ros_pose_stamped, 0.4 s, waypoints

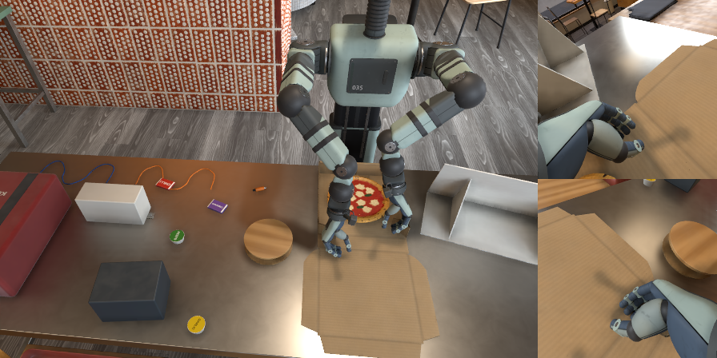R 578 -68 23, 25 57 -78, 19 -82 -54, 19, tips 13 23 105, 17 56 105, 4 53 104, -10 52 101. L 506 69 60, 32 -40 -86, -14 -92 38, 20, tips 13 -24 104, 18 -56 105, 3 -56 105, -10 -56 102. Base. Camera 1273 -179 1016, -70 -10 -71, -11 99 -4
right_pose: {position: {x: 0.5775, y: -0.0678, z: 0.0234}, orientation: {x: -0.942, y: -0.053, z: -0.150, w: 0.294}}
right_gripper: {position: 0.0188}
right_thumb: {thumb_x: 0.0129, thumb_y: 0.0230, thumb_z: 0.1047}
right_index: {index_x: 0.0175, index_y: 0.0559, index_z: 0.1054}
right_middle: {middle_x: 0.0037, middle_y: 0.0528, middle_z: 0.1041}
right_ring: {ring_x: -0.0101, ring_y: 0.0518, ring_z: 0.1006}
left_pose: {position: {x: 0.5065, y: 0.0686, z: 0.0601}, orientation: {x: 0.963, y: -0.035, z: 0.174, w: 0.203}}
left_gripper: {position: 0.0197}
left_thumb: {thumb_x: 0.0128, thumb_y: -0.0235, thumb_z: 0.1043}
left_index: {index_x: 0.0178, index_y: -0.0555, index_z: 0.1054}
left_middle: {middle_x: 0.0033, middle_y: -0.0561, middle_z: 0.1049}
left_ring: {ring_x: -0.0102, ring_y: -0.0557, ring_z: 0.1020}
base: {forward: 0.0000, left: 0.0000, turn_left: 0.000}

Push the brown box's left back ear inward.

right_pose: {position: {x: 0.5768, y: -0.0664, z: 0.0177}, orientation: {x: -0.941, y: -0.052, z: -0.149, w: 0.298}}
right_gripper: {position: 0.0219}
right_thumb: {thumb_x: 0.0130, thumb_y: 0.0228, thumb_z: 0.1047}
right_index: {index_x: 0.0174, index_y: 0.0553, index_z: 0.1059}
right_middle: {middle_x: 0.0028, middle_y: 0.0597, middle_z: 0.1065}
right_ring: {ring_x: -0.0110, ring_y: 0.0637, ring_z: 0.1037}
left_pose: {position: {x: 0.4831, y: 0.0786, z: 0.0593}, orientation: {x: 0.963, y: -0.034, z: 0.173, w: 0.203}}
left_gripper: {position: 0.0200}
left_thumb: {thumb_x: 0.0129, thumb_y: -0.0226, thumb_z: 0.1039}
left_index: {index_x: 0.0177, index_y: -0.0551, index_z: 0.1052}
left_middle: {middle_x: 0.0033, middle_y: -0.0560, middle_z: 0.1049}
left_ring: {ring_x: -0.0105, ring_y: -0.0559, ring_z: 0.1021}
base: {forward: 0.0000, left: 0.0002, turn_left: 0.000}
